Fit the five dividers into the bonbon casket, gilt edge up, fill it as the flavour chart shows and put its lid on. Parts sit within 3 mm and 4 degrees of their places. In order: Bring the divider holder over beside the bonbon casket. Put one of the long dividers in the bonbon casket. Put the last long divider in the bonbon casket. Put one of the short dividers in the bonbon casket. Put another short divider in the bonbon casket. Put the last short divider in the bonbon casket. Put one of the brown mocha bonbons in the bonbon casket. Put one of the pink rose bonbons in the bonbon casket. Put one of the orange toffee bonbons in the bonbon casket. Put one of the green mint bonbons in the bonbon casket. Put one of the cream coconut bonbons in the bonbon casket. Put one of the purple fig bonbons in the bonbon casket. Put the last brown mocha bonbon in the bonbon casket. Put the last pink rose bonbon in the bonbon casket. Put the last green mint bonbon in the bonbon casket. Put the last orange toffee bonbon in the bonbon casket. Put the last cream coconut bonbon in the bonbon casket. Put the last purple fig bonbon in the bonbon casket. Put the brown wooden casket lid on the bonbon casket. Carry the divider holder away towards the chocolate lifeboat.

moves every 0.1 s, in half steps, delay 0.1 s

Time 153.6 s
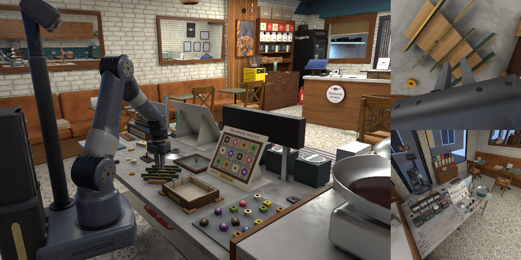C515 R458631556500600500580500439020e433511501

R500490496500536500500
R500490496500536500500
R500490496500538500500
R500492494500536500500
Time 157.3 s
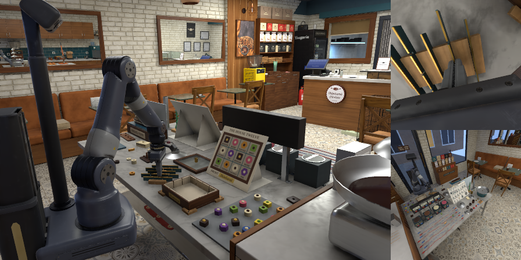C515 R457638551500600500487500401002e435512503

hold
R501488498
R501472498
R501454496500502500500
R508444490500506500500
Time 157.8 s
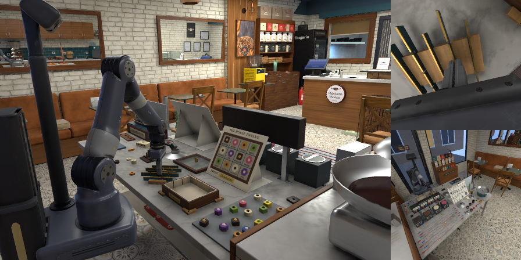C515 R457636552500600500487500401002e434511502

R528440473500514500500
R548446455498522499500
R565462440498530499500
R575478433499534497500
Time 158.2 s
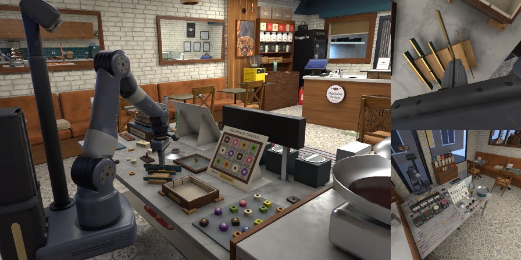C515 R463624546500600500477500403002e432507492

R578490430499536497500
R579498428499538497500
R577502427499536497500
R576502429497536497500
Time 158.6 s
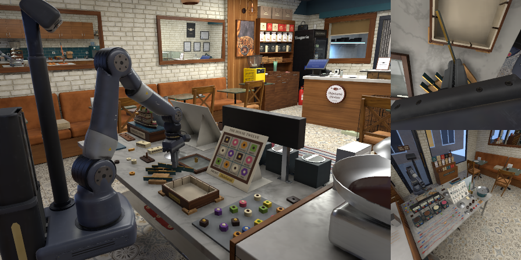C515 R480621532501600499451500413002e436506485

R575502433497536497500
R570504438499536497500
R554508451499532497500
R538512464499528497500
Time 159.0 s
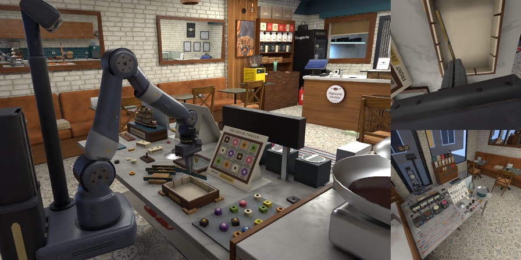C515 R496621517502600498430500429002e442507482

R521514480499518497500
R507516492498508499500
R501512498
R501506498
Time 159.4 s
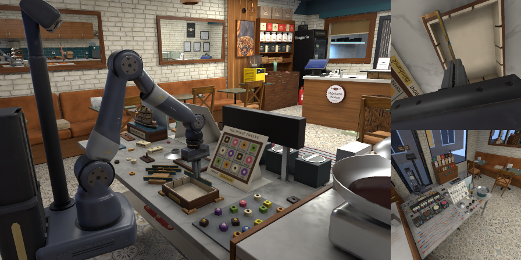C515 R501624512502600497420500440002e446508482

hold
hold
hold
R492504499
R484508496
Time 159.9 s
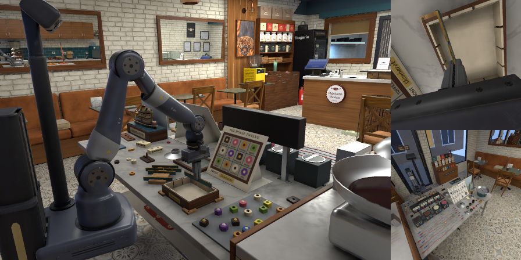C515 R501625512503600496420500440002e447508482

R483510495
R484510496
R492508499
R496508499
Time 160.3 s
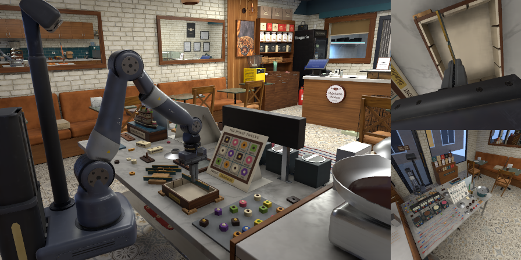C515 R498628512503600496420500440002e446508482

R498512499
R497514501
R497514501
R500512500504500501500
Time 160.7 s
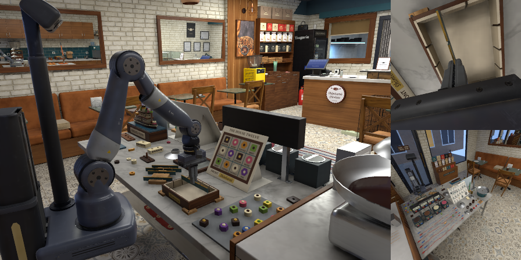C515 R497630512503600496420500440002e447509483

R501516498505500504500
R501522496505500504500
R501524498
R501524498
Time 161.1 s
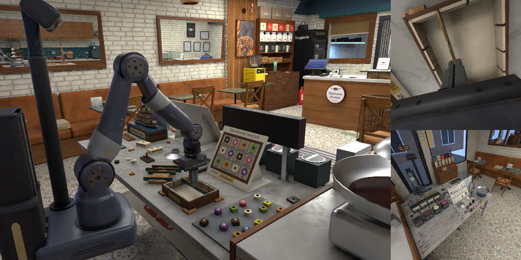C515 R498634512500600499420500440002e450510484

R498518499
R498512499
hold
R499504497
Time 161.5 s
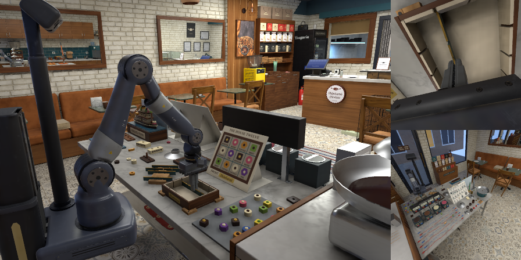C515 R498638512500600500420500440002e453511485

hold
hold
R499504497500500500518
hold
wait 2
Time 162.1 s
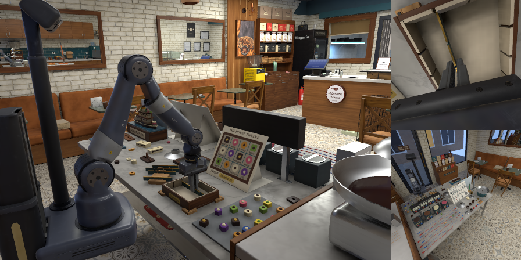C515 R498638512500600500420500440012e453512485

R500498500
hold
R500492500
R499478497
R498464499
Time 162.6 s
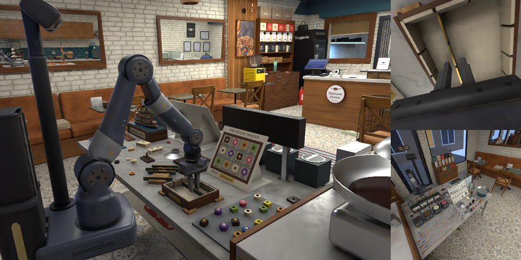C515 R498638512500600500420500440020e453512485

R497454503
R485458520500494500500
R466466547500484500500
R452478571500474500500
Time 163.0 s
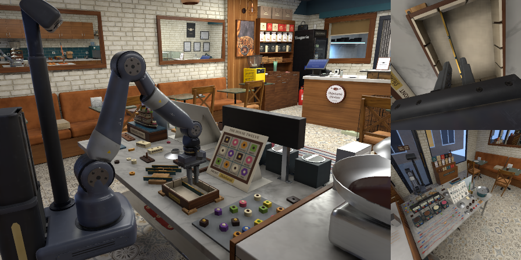C515 R496629514501600500421500439020e447508483

R443488583501466503500
R438494589501462503500
R438498589500464500500
R439500592500464500500
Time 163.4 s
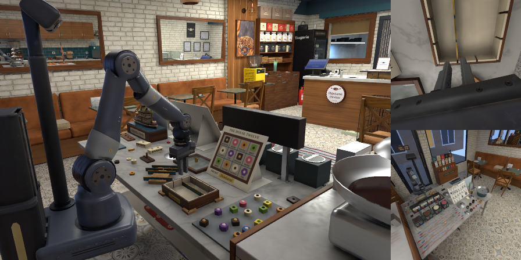C515 R485626531500600499438500422020e441508488

R439500592502464501500
R437500591502464501500
R438500589502464501500
R445504583501464503500
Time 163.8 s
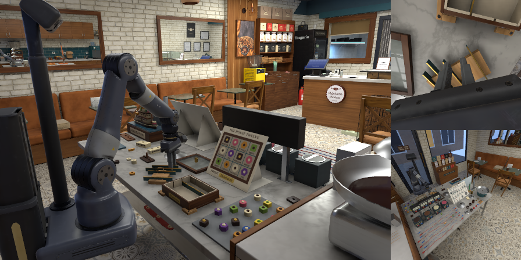C515 R471626551501600499461500408020e437510498

R453508569501468503500
R464512552502476501500
R480514529502486501500
R491512511
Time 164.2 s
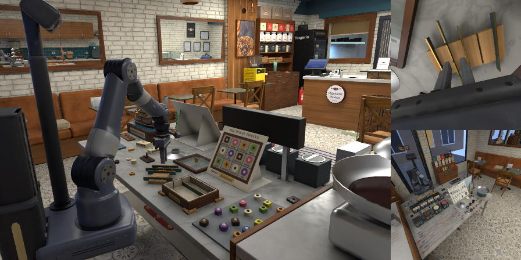C515 R460628567500600500484500401020e435514507

R497506503500498500500
R500502500
hold
hold
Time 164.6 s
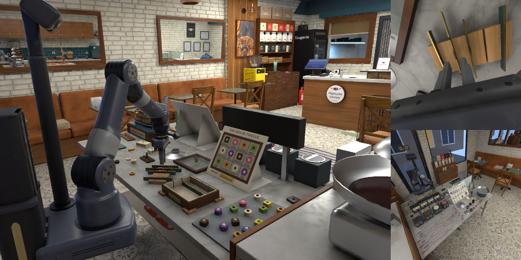C515 R459630569500600499487499401020e435516509

hold
R499508497
R499516497
R501528498
R501534498
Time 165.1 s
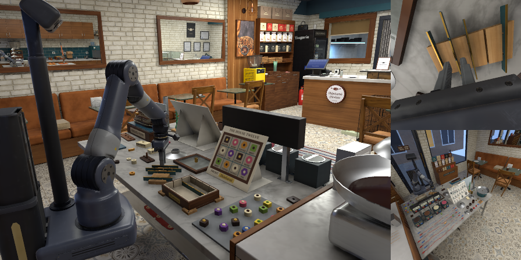C515 R459632569500600500487500401020e435516510

R501530498
R499518497
R499508497
hold
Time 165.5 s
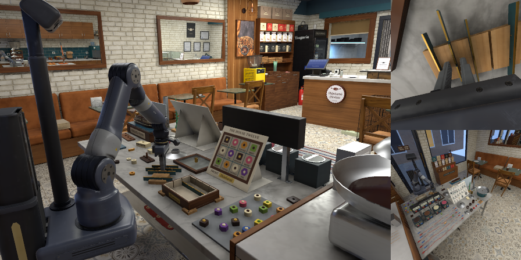C515 R459638569500600499487499401020e437519513

hold
R501498498502500501495
hold
R501498498500500500495
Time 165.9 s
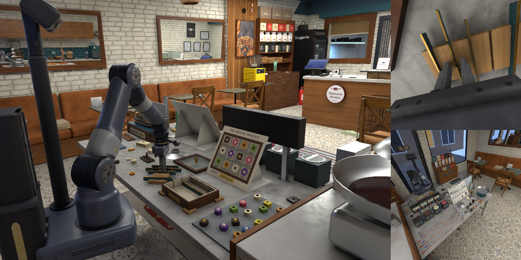C515 R459639569500600500487500401017e437519514

R501498498500500500495
R499500497500500500496
R499500497500500500497
hold
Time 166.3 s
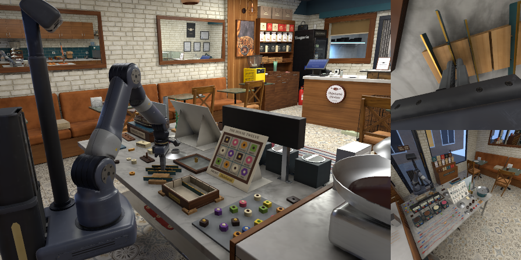C515 R459639569500600500487500401006e437519514

R500498500500500500497
hold
hold
hold
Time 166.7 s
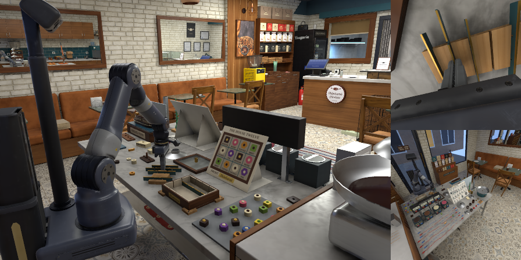C515 R459639569500600500487500401001e437519514

R501486498
R501470496501500498504
R501454492501502498500
R504446484500504500500
R516448459500512500500
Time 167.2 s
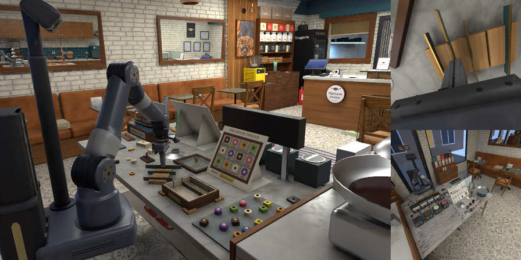C515 R460633569500600500486500401001e436516510

R529456434500520500500
R538470416498526499500
R541486409498530499500
R541496409499530497500
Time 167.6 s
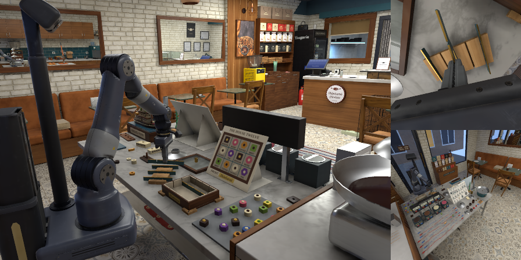C515 R465624556500600500473500404001e435510498

R542498407499530497500
R543498405496530499500
R542500407496530499500
R542500407499532497500
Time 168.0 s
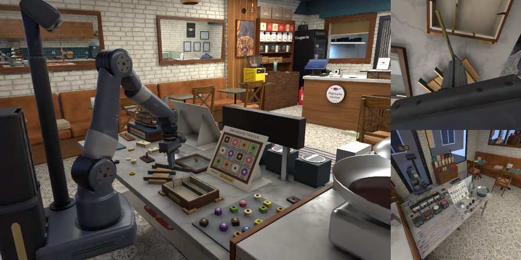C515 R474623536501600499451500413001e435506488

R542500407499532497500
R541502409499530497500
R540504417497530497500
R531508433497528497500
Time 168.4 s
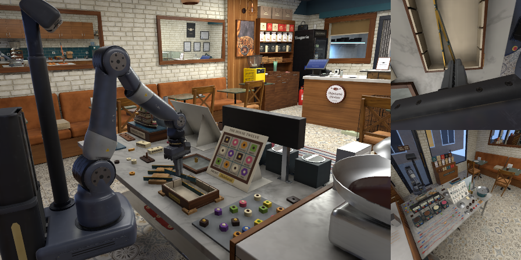C515 R484623516502600498432500426001e436504479

R522510451498524499500
R512514470498514499500
R505516487498508499500
R501512498
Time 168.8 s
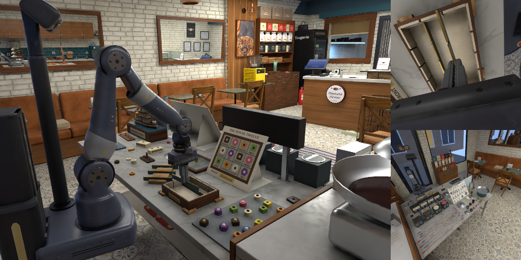C515 R489626505503600496421500439001e438505477

R500506500
R500502500
hold
hold
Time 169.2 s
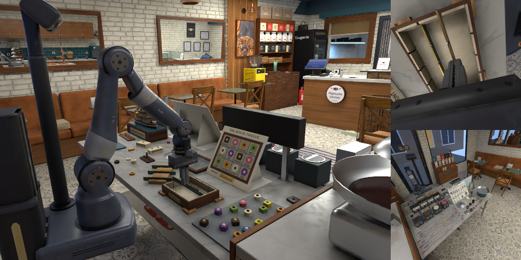C515 R489628505503600496420500440001e439505478

R500504500
R499508502
R497510501
R497512501502500501500
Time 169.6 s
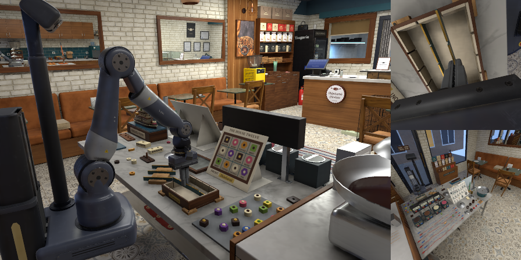C515 R489629505503600496420500440001e440505478

R497514501
R498514499504500501500
R501516498506500502500
R501522498505500504500
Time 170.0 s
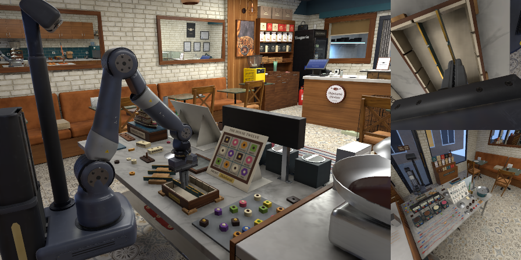C515 R488632506502600498420500440001e442506479

R501526498503500503500
R501524498
R501518498
R500510500
